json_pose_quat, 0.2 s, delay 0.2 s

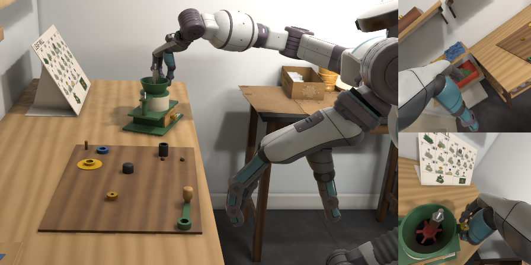R 754 -584 143, 0 0 -100, 65 -76 0, 18, tips 18 37 153, 35 75 155, 8 76 155. L 546 602 289, 0 0 -100, -100 0 0, 119, tips 21 13 152, 30 -130 154, 6 -130 154. Base. Camera 714 1248 665, -5 -93 -37, -100 4 5
{"right": {"position": [0.754, -0.584, 0.143], "rotation": [0.001, 0.939, 0.344, -0.001], "gripper": 0.018, "thumb": [0.018, 0.037, 0.153], "index": [0.035, 0.075, 0.155], "middle": [0.008, 0.076, 0.155]}, "left": {"position": [0.546, 0.602, 0.289], "rotation": [0.000, -0.707, 0.707, 0.000], "gripper": 0.119, "thumb": [0.021, 0.013, 0.152], "index": [0.030, -0.130, 0.154], "middle": [0.006, -0.130, 0.154]}, "base": [0.000, 0.000, 0.000]}

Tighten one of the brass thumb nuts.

{"right": {"position": [0.754, -0.583, 0.143], "rotation": [0.000, 0.939, 0.343, -0.002], "gripper": 0.027, "thumb": [0.020, 0.031, 0.152], "index": [0.035, 0.082, 0.154], "middle": [0.008, 0.083, 0.154]}}
